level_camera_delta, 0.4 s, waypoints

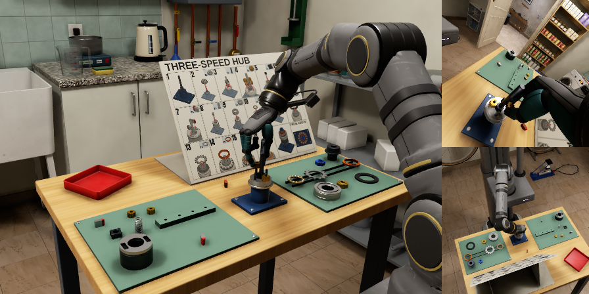R 86 335 803, 8 98 -15, -89 0 -45, 4, tips 13 28 104, 13 51 105, 5 38 54. Base. Camera 422, 1 36 93, 100 -3 0

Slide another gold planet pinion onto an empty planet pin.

R500506501500500500496t500508498i501493498m500500500 B500500500
